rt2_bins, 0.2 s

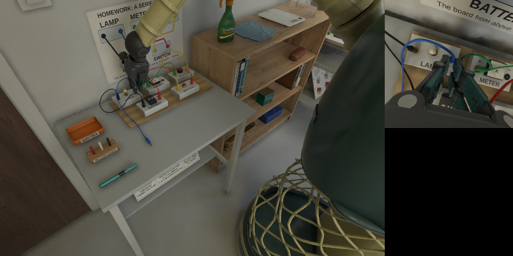R 875 -67 81, 32 -15 -93, -46 -89 -2, 11. Base. Camera 344 580 647, 27 -64 -72, -92 -38 0

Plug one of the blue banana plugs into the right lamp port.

0 128 128 124 128 128 128 255 128 128 128
